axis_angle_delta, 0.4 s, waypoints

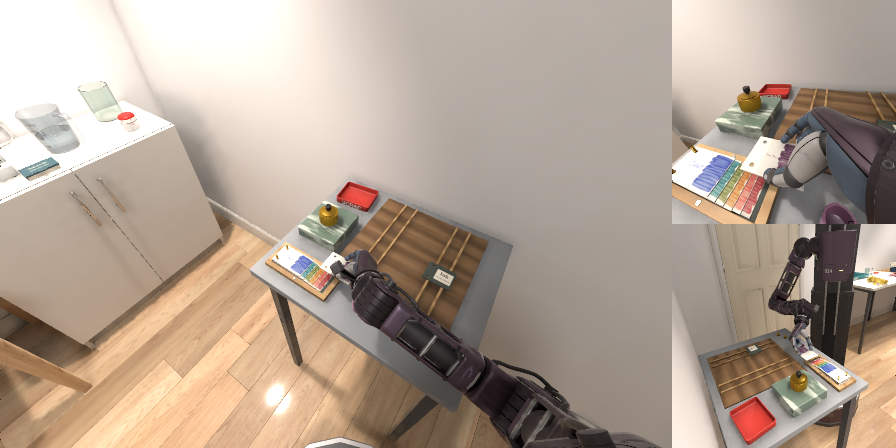R 505 -96 841, 50 50 -71, 71 -70 0, 26, tips 13 12 104, 13 64 105, 5 37 56, -8 35 50, -18 34 45. Base. Head -10 47. Camera 129 -16 1387, 68 -12 -73, -17 -99 0

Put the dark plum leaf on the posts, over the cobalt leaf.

position: 3.9 7.7 -0.1; rotation: -0.81 0.59 -0.01 0.5; gripper: 1.1; thumb: 0.0 0.9 -0.1; index: 0.1 -0.8 -0.1; middle: 0.0 0.0 0.0; ring: 0.0 0.0 0.0; little: 0.0 0.0 0.0
base: 0.0 0.0 0.0
